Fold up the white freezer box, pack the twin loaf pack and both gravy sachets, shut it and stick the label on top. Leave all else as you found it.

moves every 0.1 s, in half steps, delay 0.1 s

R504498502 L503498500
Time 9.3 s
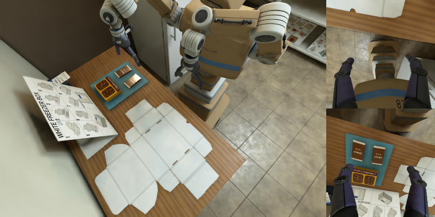C562 R442642394500600500579500439126t500426646i500574647e470579443 L519655363500600500421500561126t500575646i500426647e576581358

R504494502 L503494500
R504482502e502488493 L504484502e498488501
R504468502e503474495 L504468502e500472503
R504454502e505462493 L504454502e501458504
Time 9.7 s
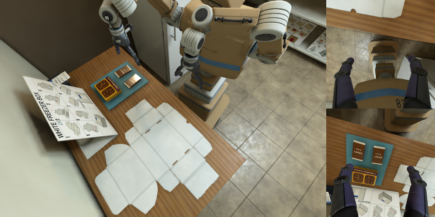C562 R442640395500600500579500439126t500426646i500574647e470578442 L519653363500600500421500561126t500575646i500426647e576580359

R504446502e510460487 L504448502e499456508
R503438500498500501500e511456488 L503440500e499452511
R504442499e506456492 L503442500e499452511
R504450502e503458495 L503448500e499454508
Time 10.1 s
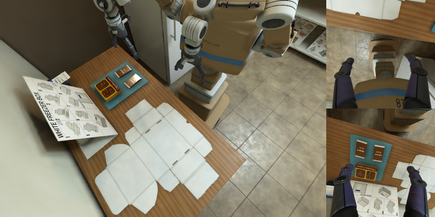C562 R442629395500600499579500439126t500426646i500574647e472569442 L519642363500600500421500561126t500575646i500426647e577571361

R504454502e503458495 L503452500e499456506
R504452502e503458495 L503452500e500456503
R506450501e503456495 L503450500e500454503
R505446503e503456497 L503450500e498454504
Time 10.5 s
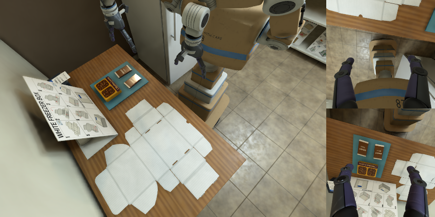C562 R442619395500600499579500439126t500426646i500574647e473559442 L519632363500600500421500561126t500575646i500426647e577561362

R505446503498500501500e504454499 L503450500e498456504
R505444503e504454499 L503452500e498456504
R505450503e503456497 L504458499e499458498
R504464502e496462501 L504470499e498464494
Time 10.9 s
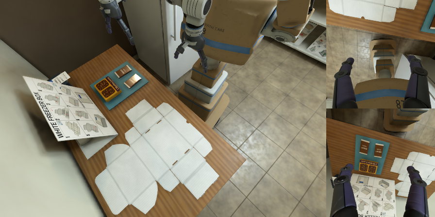C562 R442608395499600498579500439126t500426646i500574647e473549443 L519623363500600500421500561126t500575646i500426647e577551363

R504480502e496478501 L503482500
Re499494498
L504498502
hold
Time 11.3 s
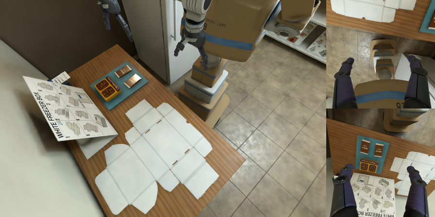C562 R442605395499600499579500439126t500426646i500574647e472543444 L519620363500600500421500561126t500575646i500426647e577546362

hold
hold
B501503499
B502510498
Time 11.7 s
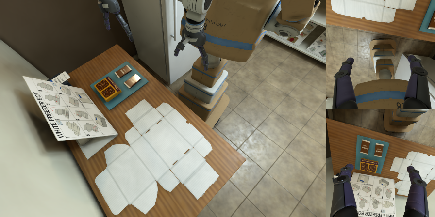C562 R442605395499600498579500439126t500426646i500574647e473543444 L519620363500600500421500561126t500575646i500426647e577546362

B503519496
B505528494
B507537492
B509546490
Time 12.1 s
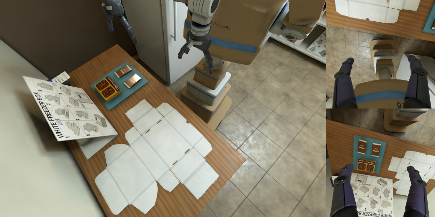C562 R448605390499600498579500438126t500426646i500574647e478543439 L524620357500600500421500562126t500575646i500426647e581546356

B510552488
B511559487
B512564486
B513569485
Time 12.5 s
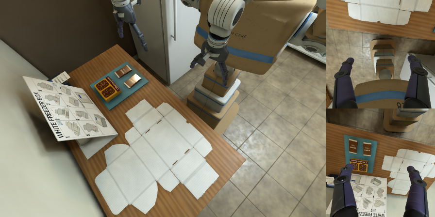C562 R461605377499600499576500435126t500426646i500574647e492543426 L536620341500600500424500565126t500575646i500426647e593546340

B514573484
B514574484
B514572484
B514572484
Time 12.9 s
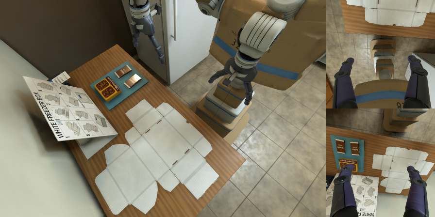C562 R479605359499600499573500432126t500426646i500574647e511543407 L552620320500600500427500568126t500575646i500426647e608546317

B513570485
B512566486
B512562486
B511555488
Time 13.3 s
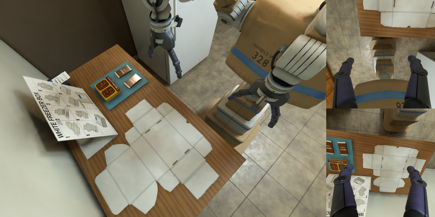C562 R494605342499600499570500429126t500426646i500574647e529543388 L566620300500600500430500571126t500575646i500426647e621546294

B509549489
B507540491
B506532493
R502500506498500501500 B504523495
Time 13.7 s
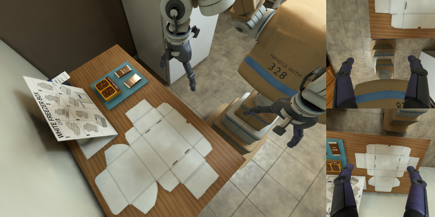C562 R504605330499600499568500427126t500426646i500574647e541543374 L574620286500600500432500573126t500575646i500426647e630546277

R501500504 B502513497
hold
hold
hold
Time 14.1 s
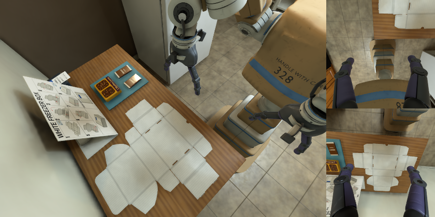C562 R507605327498600498568500426126t500426646i500574647e544543371 L577620282500600500432500574126t500575646i500426647e633546272

hold
hold
hold
Lt500504498i500496498
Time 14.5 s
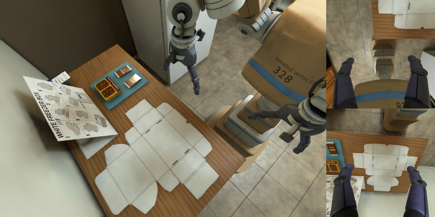C562 R506605327498600498568500427126t500426646i500574647e544543371 L576620282500600500432500574126t500575646i500426647e633546272

Lt500513492i500487493
Lt500522486i500478487
Lt500522483i500476484
hold
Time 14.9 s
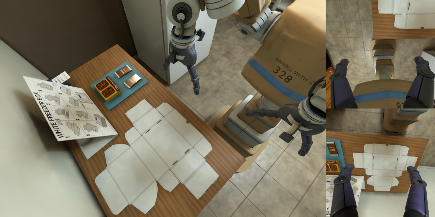C562 R506605327498600498568500427126t500426646i500574647e544543371 L576620282500600500432500574126t500591636i500411638e633546272

hold
hold
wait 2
Rt500496498i500504498
Rt500487492i500514493
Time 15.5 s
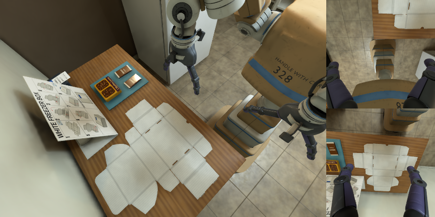C562 R506605327498600498568500427126t500425646i500574647e544543371 L576620282500600500432500574126t500601627i500399629e633546272

Rt500479486i500522487
Rt500478483i500524484
hold
Rt500493493
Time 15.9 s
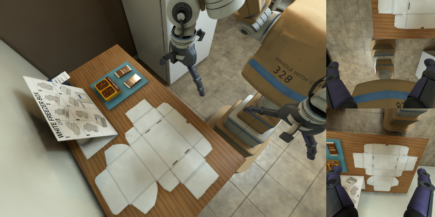C562 R506605327498600498568500427126t500402630i500596633e544543371 L576620282500600500432500574126t500601627i500399629e633546272

hold
hold
R497506500497500503500i500499500 L499504496504492502500
R487516497494500505500t500504504i500495503 L495510491507484505500
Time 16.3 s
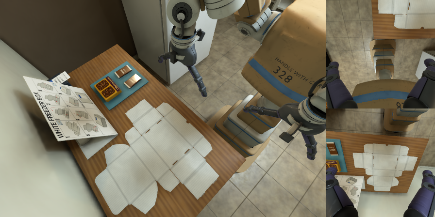C562 R506605327498600498568500427126t500399626i500602629e544543371 L576620282500600500432500573126t500601627i500399629e633546272

R472532492488498507500t500507505i500490507e464514538 L488522482515470509500
R460546486483498511500t500504504i500495503 L480532472520456512500
R455554483480498514500i500499501 L476538468524446514500
R451558481479498515500t500508505i500488507 L473540468524444517500
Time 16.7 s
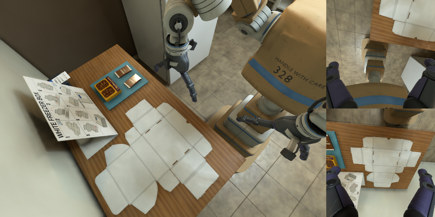C562 R499613325493599490569497427126t500404631i500594634e537546378 L572626278493599510417488554126t500601627i500399629e633551261

R449558482476496515500t500505504i500497502 L473542468525442518500
R449558482474496516500t500505504i500492505e440564547 L473542468527442517500
R448560483474498516500t500502502e439574542 L475542466527440517500
R446560485477498516500t500509506i500494504e448572535 L473542468527442517500
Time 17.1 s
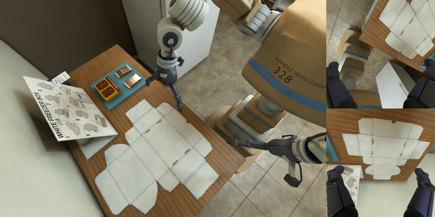C562 R488626321484595474571493430126t500410635i500587638e526556388 L565635272475594522405472513126t500601627i500399629e637562244

R446562485477498516500t500504503i500495503 L473544468528440518500
R448562483477498516500t500508506i500495504 L473544468527442517500
R448560483477498516500t500502502i500495503 L473542470525442518500
R445562483477496516500t500508505i500495503 L473542470525442518500
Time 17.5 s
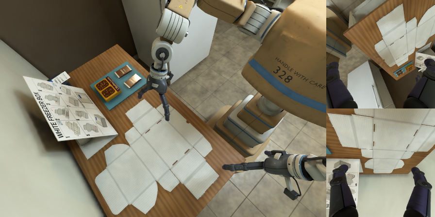C562 R476638317475588460573489432126t500417641i500582642e517569395 L559644265455586524413463468126t500601627i500399629e642576232

R445562483477496516500t500504502i500493503 L473542470527442517500
R445562483476498517500t500509504i500494503 L473544470527442517500
R446562485476498517500t500508502i500495502 L473544470527440517500
R448562483476498515500t500508502i500491501 L473544470525440518500e502558490
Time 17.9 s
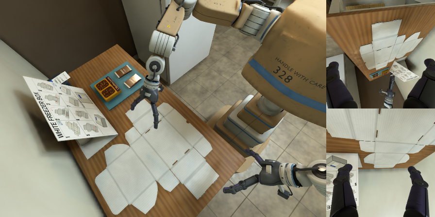C562 R465651312468578446575487436126t500425645i500575646e513581398 L552653259437576516439464430126t500601627i500399629e646589226

R449560485476496515500t500506500i500494500 L472544472525440518500
R452554485479498515500t500503500i500495500 L473542473524444517500
R464540491485498513500t500502500i500498500 L471540474525444515500
R478526492489498509500t500505502i500489502 L473536476523448515500
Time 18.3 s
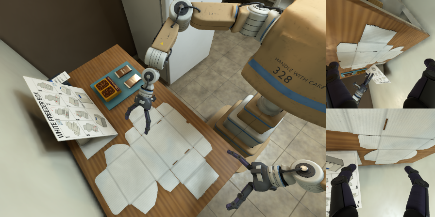C562 R454663309462566435578484439118t500433646i500567647e510594398 L546662252425567500477475406126t500601627i500399629e646601224

R492510496t500501500i500499500 L482528481517462512500
R500502500497500503500t500507501i500488502 L490518490510476510500
R503496500t500498499i500504499 L496506495504488505500
hold
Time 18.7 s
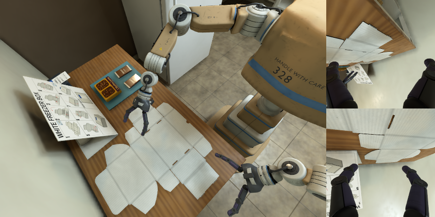C562 R452666308461562432579484440105t500438647i500559648e510598398 L541667249422562488503485401126t500601627i500399629e643610226

Rt500496499
hold
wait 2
R506494501 L504496502
R506492501 L506494501
